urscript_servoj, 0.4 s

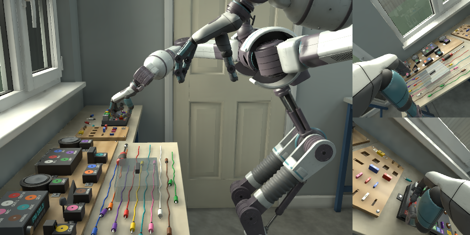R joints 123 53 -108 117 41 -67 79, 738 -207 47, 5 -9 -99, 100 -3 5, 4, tips 23 40 134, 27 72 136, 9 56 78. L joints 102 131 -53 128 112 -63 3, 362 582 369, 0 0 -100, -100 0 0, 119, tips 22 14 152, 30 -130 154, 6 -130 154. Torso joints 386. Base. Camera 445 1503 487, 0 -97 -25, -100 0 0
servoj([2.1412, 0.9240, -1.8911, 2.0397, 0.7182, -1.1686, 1.3797]) # right
rq_move(247) # right
set_thumb([0.023, 0.040, 0.134]) # right
set_index([0.027, 0.072, 0.136]) # right
set_middle([0.009, 0.056, 0.078]) # right
servoj([1.7790, 2.2849, -0.9223, 2.2259, 1.9597, -1.0965, 0.0484]) # left
rq_move(0) # left
set_thumb([0.022, 0.014, 0.152]) # left
set_index([0.030, -0.130, 0.154]) # left
set_middle([0.006, -0.130, 0.154]) # left
set_torso([0.386])
set_base([0.000, 0.000, 0.0000])

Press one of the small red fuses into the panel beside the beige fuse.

servoj([2.1287, 0.9229, -1.8931, 2.0318, 0.7078, -1.1602, 1.3810]) # right
rq_move(255) # right
set_thumb([0.027, 0.056, 0.126]) # right
set_index([0.030, 0.058, 0.128]) # right
servoj([1.7766, 2.2824, -0.9206, 2.2252, 1.9582, -1.0966, 0.0507]) # left
set_base([0.000, 0.000, 0.0002])
